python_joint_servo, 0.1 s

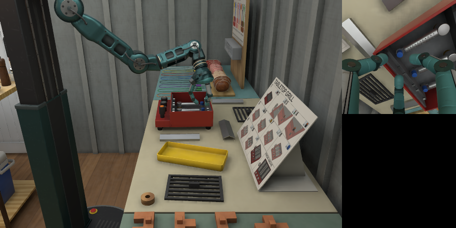R joints -29 40 65 -40 -94 -105, 579 192 134, 4 2 -100, -61 79 -1, 44, tips 0 -31 152, 26 15 153, -26 15 152. Torso joints 792. Base. Camera 718 -1116 627, -20 90 -39, 98 21 -3
arm.servo_j([-0.499, 0.707, 1.129, -0.692, -1.645, -1.835])
arm.gripper.move(0.044)
arm.move_thumb(0.000, -0.031, 0.152)
arm.move_index(0.026, 0.015, 0.153)
arm.move_middle(-0.026, 0.015, 0.152)
torso.move(0.792)
base.move(0.000, 0.000, 0.000)

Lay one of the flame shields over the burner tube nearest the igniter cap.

arm.servo_j([-0.433, 0.628, 1.319, -0.713, -1.780, -1.856])
arm.gripper.move(0.076)
arm.move_thumb(0.000, -0.049, 0.152)
arm.move_index(0.042, 0.024, 0.153)
arm.move_middle(-0.042, 0.024, 0.152)
